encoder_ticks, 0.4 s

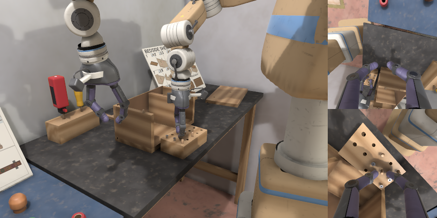R joints 78 12 -115 90 -63 -12 51, 339 -141 66, 0 0 -100, -45 89 0, 18, tips 0 -17 146, 0 17 147. L joints 91 5 -105 61 -70 17 -33, 449 87 192, -7 -20 -98, 100 -2 -7, 20, tips 0 19 146, 0 -18 147. Torso joints 605. Base. Camera 145 582 430, 30 -88 -36, -95 -33 0
2940,2180,741,3071,1334,1914,2634,18,0,-17,146,0,17,147,3080,2105,855,2740,1256,2243,1676,20,0,19,146,0,-18,147,605,0,0,2048

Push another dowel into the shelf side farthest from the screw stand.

2935,2180,739,3065,1340,1910,2628,5,0,-12,145,0,9,145,3080,2105,855,2739,1256,2243,1676,20,0,19,146,0,-18,147,605,0,0,2048
